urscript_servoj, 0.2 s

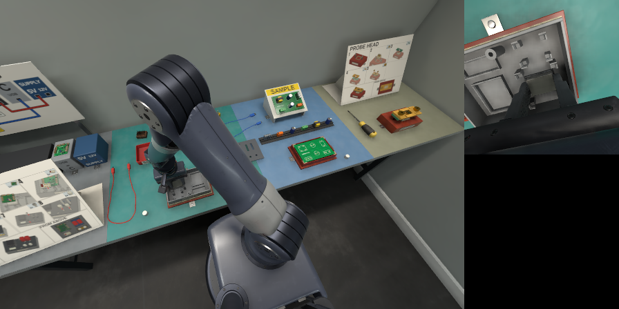R joints -39 47 99 0 34 38, 377 259 28, 0 0 -100, -1 100 0, 39. Torso joints 540. Base. Head -17 57. Camera 8 134 732, 52 -16 -84, -30 -95 0
servoj([-0.6820, 0.8159, 1.7288, 0.0042, 0.5997, 0.6693])
rq_move(164)
set_torso([0.540])
set_base([0.000, 0.000, 0.0000])
set_head([-0.3026, 0.9936])

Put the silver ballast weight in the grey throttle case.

servoj([-0.6822, 0.8220, 1.7279, 0.0032, 0.5942, 0.6705])
rq_move(252)
set_base([0.000, 0.000, 0.0001])
